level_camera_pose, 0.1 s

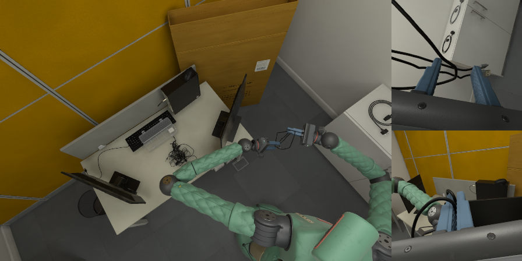R 400 1230 411, -96 -3 29, 29 -8 95, 3. L 379 1456 389, 95 30 6, -28 92 -28, 47. Camera 1830, -8 94 33, 100 8 0
R600808353404497529529492595003 L595864347595530506472592472047

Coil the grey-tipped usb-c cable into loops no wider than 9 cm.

R600807353404497529529492595000 L596864347595531506472592472047
